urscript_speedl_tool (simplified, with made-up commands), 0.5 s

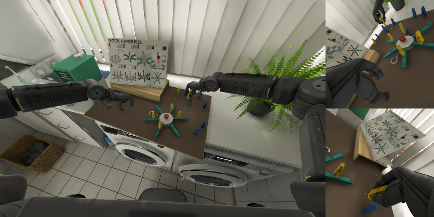R 163 456 503, -6 99 12, -56 -13 82, 6, tips 13 28 104, 20 47 105, 5 48 105, -8 34 48, -18 35 43. L -201 460 401, 0 100 0, -73 0 -68, 36, tips 12 -15 104, 20 -63 105, 6 -64 105, -8 -34 55, -18 -33 50. Base. Head 2 49. Camera 584, 0 76 65, 100 0 0

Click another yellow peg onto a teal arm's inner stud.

right: speedl(in_tool([0.219, -0.060, -0.004, 0.05, 0.20, -1.64]), a=5)
right: rq_move(255)
right: set_thumb([0.000, 0.000, 0.000])
right: set_index([0.000, 0.000, 0.000])
right: set_middle([0.000, 0.000, 0.000])
right: set_ring([0.000, 0.002, -0.002])
right: set_little([0.000, 0.000, 0.000])
left: speedl(in_tool([0.000, 0.000, 0.000, 0.00, 0.00, 0.00]), a=5)
left: rq_move(143)
left: set_thumb([0.000, 0.000, 0.000])
left: set_index([0.000, 0.000, 0.000])
left: set_middle([0.000, 0.000, 0.000])
left: set_ring([0.000, 0.000, 0.000])
left: set_little([0.000, 0.000, 0.000])
set_base([0.000, 0.000, 0.000])
set_head([0.00, 0.00])
